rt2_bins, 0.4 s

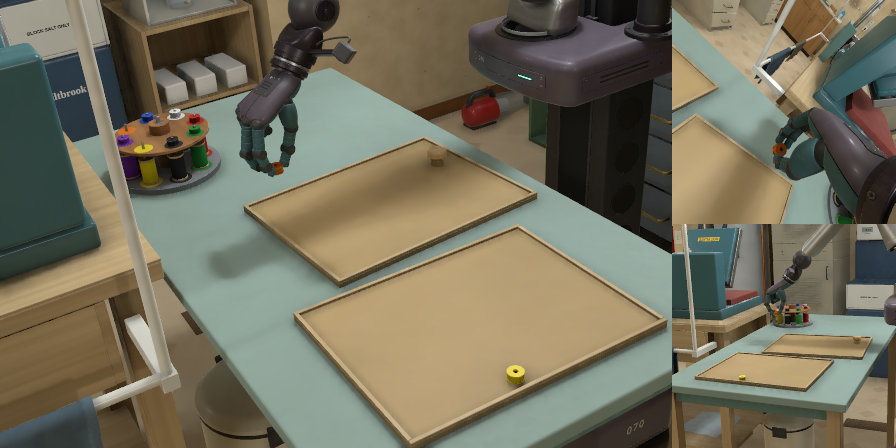R 607 50 919, 0 0 -100, 99 16 0, 14, tips 15 32 124, 24 62 125, 6 61 125, -10 42 56, -22 41 51. Base. Camera 1058 1156 1501, -38 -77 -51, -87 49 -10

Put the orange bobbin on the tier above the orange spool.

0 149 53 128 128 128 121 255 128 128 128 128 128 128 128 128 128 128 128 128 128 128 128 128 128 128
